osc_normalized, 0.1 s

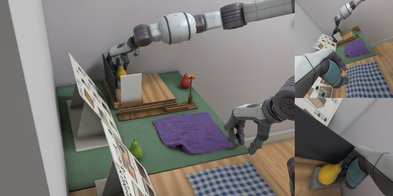R 1000 -401 95, 10 -26 -96, 98 -13 13, 35, tips 21 28 153, 30 83 154, 6 83 154. L 487 352 236, 0 0 -100, -64 77 0, 23, tips 22 -36 154, 30 -80 155, 6 -80 154. Base. Camera 705 1078 807, 8 -85 -51, -100 -10 1

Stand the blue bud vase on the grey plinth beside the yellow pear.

[-0.002, 0.004, -0.021, 0.000, 0.000, 0.000, 0.66, 0.000, 0.000, 0.000, 0.000, 0.000, 0.000, 0.000, 0.000, 0.000, 0.000, 0.000, 0.000, 0.000, 0.000, 0.000, 0.61, 0.000, 0.000, 0.000, 0.000, 0.000, 0.000, 0.000, 0.000, 0.000, 0.000, 0.000, 0.000]
